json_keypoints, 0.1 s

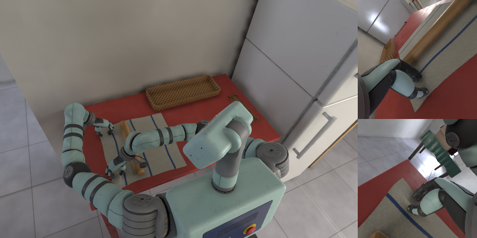R 382 252 13, -1 2 -100, 2 100 2, 20, tips 13 24 104, 18 56 105, 3 56 105. L 613 247 13, 0 -2 -100, 2 100 -2, 25, tips 12 -19 105, 18 -57 105, 4 -56 105. Base. Camera -120 294 947, 56 -34 -75, -42 -90 10
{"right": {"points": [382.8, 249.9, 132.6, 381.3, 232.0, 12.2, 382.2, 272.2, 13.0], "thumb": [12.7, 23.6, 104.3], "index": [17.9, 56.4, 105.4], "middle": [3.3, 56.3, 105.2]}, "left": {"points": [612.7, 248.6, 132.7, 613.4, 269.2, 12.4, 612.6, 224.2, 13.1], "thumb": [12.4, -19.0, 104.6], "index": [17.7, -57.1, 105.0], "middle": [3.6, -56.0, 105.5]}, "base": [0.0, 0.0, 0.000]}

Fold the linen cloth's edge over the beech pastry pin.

{"right": {"points": [383.4, 245.6, 128.8, 382.0, 231.5, 8.5, 382.7, 264.9, 9.2], "thumb": [12.6, 26.1, 104.3], "index": [17.9, 51.3, 105.4], "middle": [3.3, 51.2, 105.2]}, "left": {"points": [612.4, 245.8, 128.7, 612.8, 261.0, 8.3, 612.2, 225.0, 9.2], "thumb": [12.2, -23.7, 104.6], "index": [17.7, -53.1, 105.0], "middle": [3.6, -50.9, 105.4]}, "base": [0.0, -0.2, 0.000]}
